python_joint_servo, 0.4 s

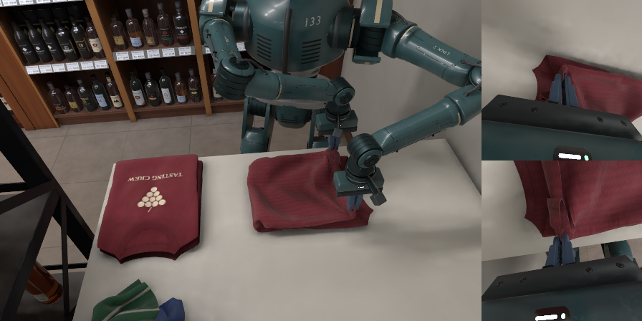R joints 91 -23 -110 100 -94 68 104, 191 166 877, -1 5 -100, 32 -95 -5, 4. L joints 91 53 -111 113 -98 74 79, 405 237 880, -1 5 -100, 31 -95 -5, 4. Torso joints 415. Base. Camera 1011 140 1678, -64 -22 -73, -26 96 -6
right.servo_j([1.583, -0.396, -1.913, 1.737, -1.632, 1.181, 1.817])
right.gripper.move(0.004)
left.servo_j([1.583, 0.924, -1.929, 1.966, -1.716, 1.295, 1.385])
left.gripper.move(0.004)
torso.move(0.415)
base.move(0.000, 0.000, 0.000)

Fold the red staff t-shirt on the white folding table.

right.servo_j([1.407, -0.417, -1.910, 1.650, -1.767, 1.250, 1.793])
right.gripper.move(0.002)
left.servo_j([1.537, 0.958, -1.959, 1.950, -1.767, 1.242, 1.355])
left.gripper.move(0.001)
